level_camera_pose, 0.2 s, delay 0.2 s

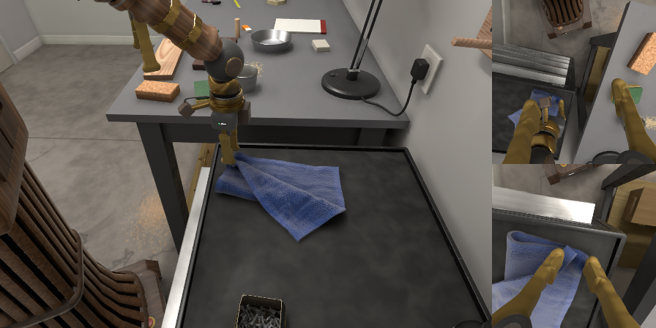R -43 441 519, 0 100 0, 17 0 99, 30. L -196 236 570, 0 100 0, -39 0 92, 100. Camera 1353, -1 68 73, 100 2 0
R489610380500600500517500599030 L451559392500600500461500592100

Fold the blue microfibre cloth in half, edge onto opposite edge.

R497600370500600500537500593030
